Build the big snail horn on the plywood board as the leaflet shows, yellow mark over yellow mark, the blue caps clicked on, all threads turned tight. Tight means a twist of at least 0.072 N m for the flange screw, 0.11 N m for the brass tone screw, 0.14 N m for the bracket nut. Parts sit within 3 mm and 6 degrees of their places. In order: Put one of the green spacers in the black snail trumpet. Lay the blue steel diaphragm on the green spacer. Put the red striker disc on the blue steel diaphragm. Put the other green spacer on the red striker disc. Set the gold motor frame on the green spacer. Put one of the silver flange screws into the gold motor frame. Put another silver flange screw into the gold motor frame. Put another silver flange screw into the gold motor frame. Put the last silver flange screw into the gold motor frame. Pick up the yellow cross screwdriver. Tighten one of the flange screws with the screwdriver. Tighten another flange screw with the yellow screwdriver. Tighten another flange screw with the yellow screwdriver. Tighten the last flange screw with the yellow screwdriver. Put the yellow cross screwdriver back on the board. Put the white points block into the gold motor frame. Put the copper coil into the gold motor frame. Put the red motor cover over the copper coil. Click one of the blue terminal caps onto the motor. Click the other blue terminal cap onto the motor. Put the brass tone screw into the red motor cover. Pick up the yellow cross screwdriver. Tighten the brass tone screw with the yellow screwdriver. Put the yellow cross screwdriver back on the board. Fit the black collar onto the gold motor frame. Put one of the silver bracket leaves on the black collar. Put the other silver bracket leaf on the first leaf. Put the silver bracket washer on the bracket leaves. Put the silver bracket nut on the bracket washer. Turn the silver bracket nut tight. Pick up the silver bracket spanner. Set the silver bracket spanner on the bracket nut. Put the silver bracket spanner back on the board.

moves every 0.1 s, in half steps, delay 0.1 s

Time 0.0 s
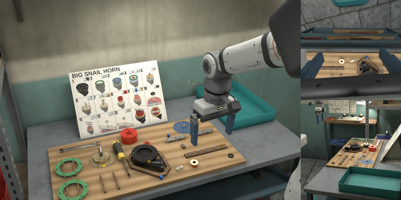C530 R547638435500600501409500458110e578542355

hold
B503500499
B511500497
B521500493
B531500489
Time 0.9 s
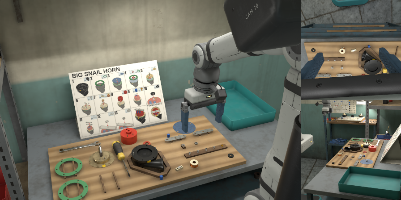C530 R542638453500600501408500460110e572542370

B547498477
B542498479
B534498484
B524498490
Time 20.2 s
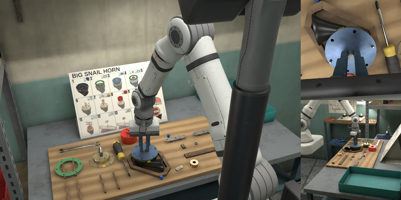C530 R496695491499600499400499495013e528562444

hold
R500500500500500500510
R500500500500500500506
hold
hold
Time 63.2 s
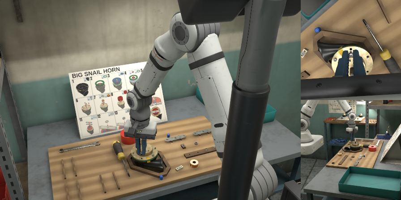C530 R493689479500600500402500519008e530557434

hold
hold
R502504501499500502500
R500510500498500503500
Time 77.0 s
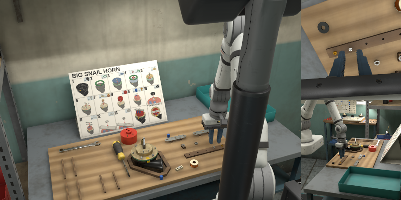C530 R568699507500600501401500488022e565563455

R500528500500508500500
R501518498
hold
R500500500
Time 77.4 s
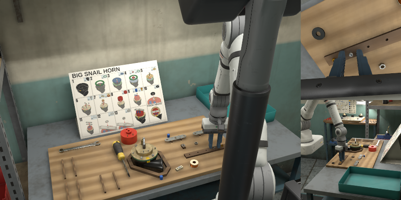C530 R568704507500600500400500496022e565566458

R500500500500500500495
hold
hold
hold
R500500500500500500495
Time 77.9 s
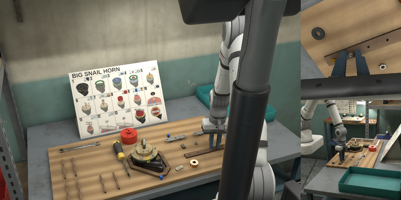C530 R568704507500600500400500496017e565566459

hold
R500500500500500500497
hold
R500498500500500500497
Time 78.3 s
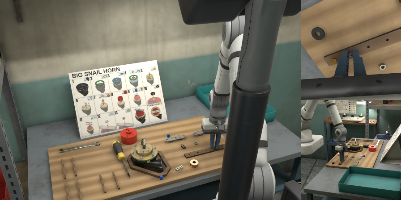C530 R568704507500600500400500496009e565566459

hold
hold
hold
R500486500500500500497
R498470499500500500497
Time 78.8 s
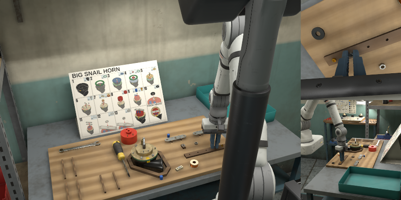C530 R568704507500600500400500496008e565566458

R492446497500500500497
R478434497500502500497
R436440496500508500497
R392456493500512500497
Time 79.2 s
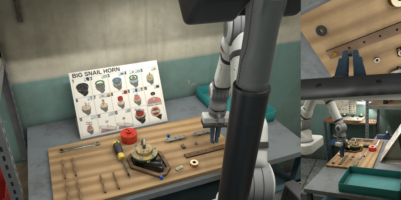C530 R566695506500600500400500497008e564561452

R365470490500516500497
R361474490500516500497
R361476490499516502497
R360476491499516502497
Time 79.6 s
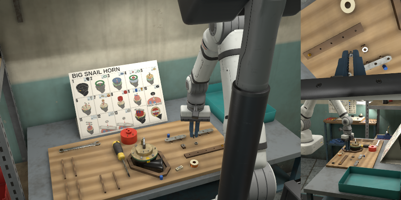C530 R542687505501600501400501507008e553557446

R360476491499516502497
R362478491499516502497
R368492490499516502497
R381510491500514500497
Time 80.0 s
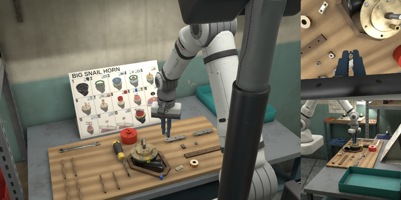C530 R514682503501600500402501518008e540558443

R424534495502508501497
R469548499
R497538501
R502516501
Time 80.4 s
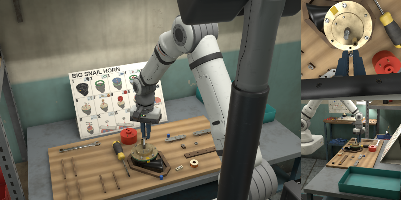C530 R498687502501600500403500524008e531562445

hold
hold
hold
R500500500500500500497
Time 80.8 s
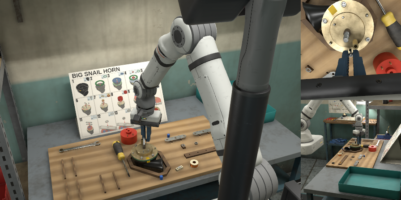C530 R498689502500600501403500524008e531563446

R500500500498500499497
R502506501497500501497
R502512501494500501500
R501516498
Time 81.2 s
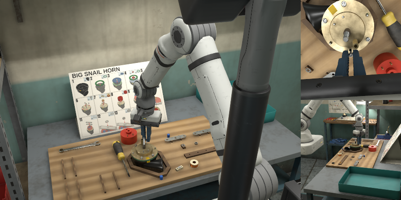C530 R498690502500600499403500524008e530564447

R501514498
R500510500
R500504500500500500497
R500500500500500500497
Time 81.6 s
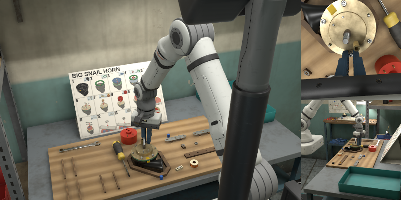C530 R498693502500600498403500524008e530565449

hold
R500498500500500500497
R500502500500500500497
R500510500500500500497
R501512498500500500497
R500508500
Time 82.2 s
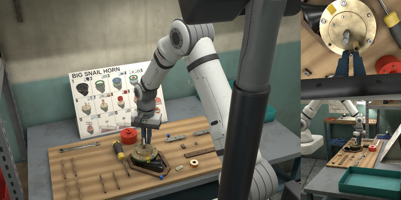C530 R498693502500600498403500524008e529566449

hold
hold
R501504498500500500510
R501504498500500500506
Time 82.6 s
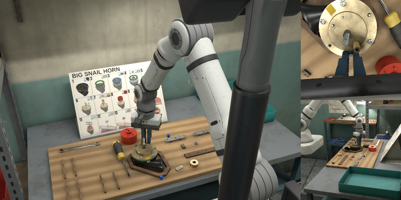C530 R498694502500600498403500524008e529566450

hold
R500502500
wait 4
R500482500
R500462500
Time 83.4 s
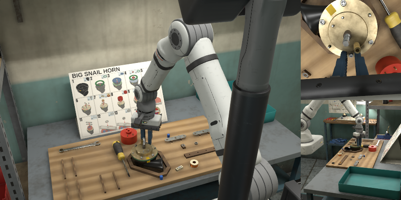C530 R498694502500600498403500524014e529566450

R500434500
R498420499500498500500
R492424502500482500500
R483442503502460501500
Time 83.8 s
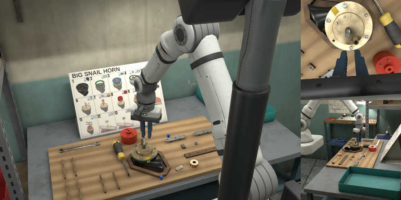C530 R498683502500600498403500524014e533561444

R481468504502440501500
R482490505500428500536
R482504505499420502500
R478510505499418502500
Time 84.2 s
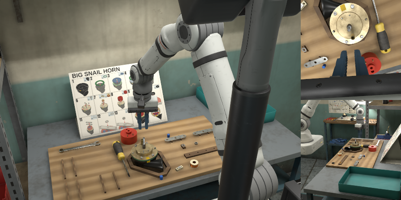C530 R495675502500600499401500487014e533559441

R476510503501420503500
R476510503502420501500
R478512505502420501500
R478512505501420503500
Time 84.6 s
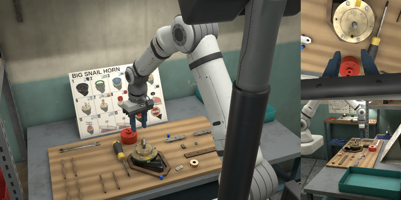C530 R490677503500600499423499436043e530561443

R478510505501420503500
R478510505500420500500
R478510505500418500500
R477510506501418503500
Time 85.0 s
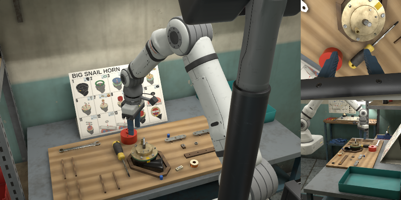C530 R486680504500600499470499405050e527564445

R478510505501420503500
R478510505502420501500
R476510503502420501500
R478512505502420501500
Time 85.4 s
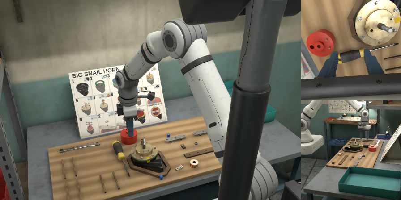C530 R481682505500600499526499403050e524566446

R478512505499420502500
R478510505500420500500
R476510503502420501500
R478510505502418501500
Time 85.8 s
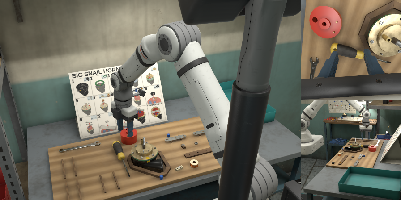C530 R476684506500600499573499432050e521569448

R478510505499418502500
R477512506499420502500
R477512506502422501500
R478510505502424501500
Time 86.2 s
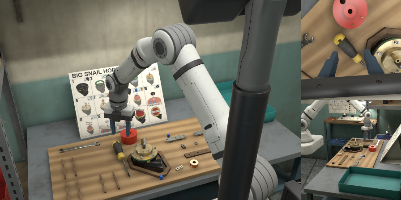C530 R472686507500600499598500482050e518572449

R482506502500434500500
R486506503500448500500
R492504502500470500500
hold
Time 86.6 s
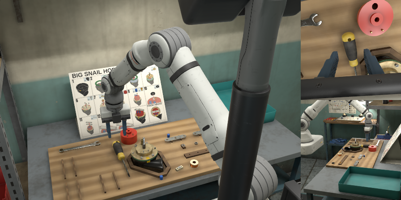C530 R468688508501600500596499528050e515574450

hold
hold
R501518498
R502536497
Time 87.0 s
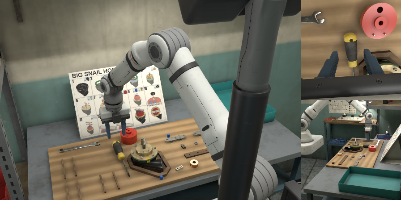C530 R467688508501600500594500533050e515575450

R502552497500498500500
R501552498
R501548498
R501544498
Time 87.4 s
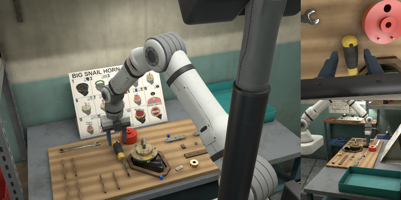C530 R468699508501600500594499534050e513579453

R500540500
R500534500
R500520500
hold
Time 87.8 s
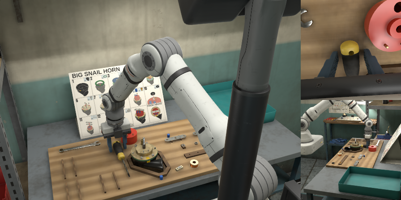C530 R468706508501600500594500534050e510583456

hold
R500498500499500502495
hold
R500500500500500500495
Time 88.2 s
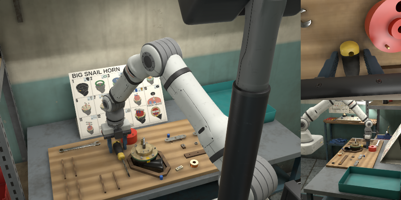C530 R468707508500600499594500534046e510583456

R500500500503500499495
hold
R500498500500500500495
hold
